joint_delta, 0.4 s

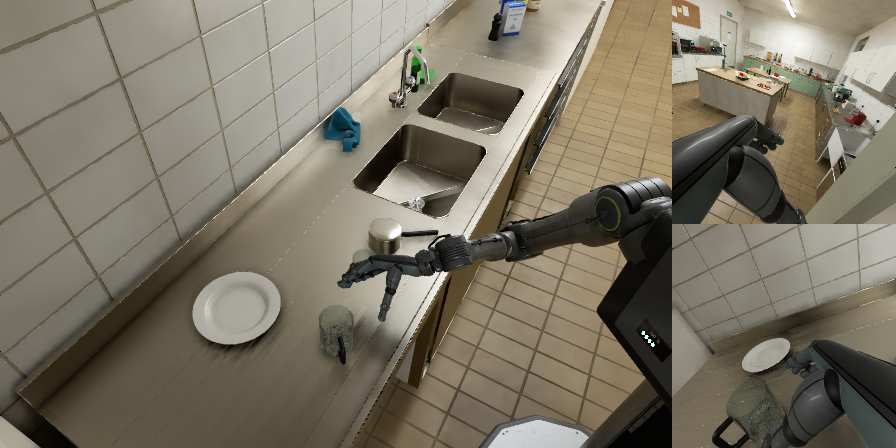R joints -4 35 133 5 -70 102, 566 -410 120, 71 40 -59, 49 -87 0, 114, tips 18 -13 147, 25 124 148, 5 125 149, -15 125 145, -33 123 122. L joints 38 141 142 93 -69 151, 422 412 590, 73 -18 -66, -23 -97 1, 114, tips 18 13 147, 25 -124 148, 5 -124 149, -15 -125 145, -33 -123 122. Torso joints 820. Camera 773 241 1066, -15 -69 -71, -97 23 -2

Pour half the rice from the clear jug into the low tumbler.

R532415426464540433500t500502501i500498501m500498500r500498500l500499501 L499500500499501500500
